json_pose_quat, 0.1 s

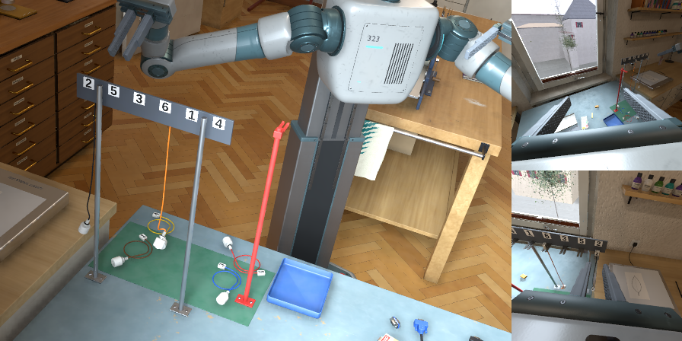R 265 -752 1344, 68 -46 -57, -56 -83 0, 28. L 472 81 1435, 44 -82 -36, -86 -51 11, 128. Camera 1600 -868 1895, -80 29 -53, 25 96 15
{"right": {"position": [0.265, -0.752, 1.344], "rotation": [0.136, 0.849, -0.259, 0.441], "gripper": 0.028}, "left": {"position": [0.472, 0.081, 1.435], "rotation": [0.318, 0.732, -0.382, 0.466], "gripper": 0.128}}

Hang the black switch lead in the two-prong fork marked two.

{"done": true}
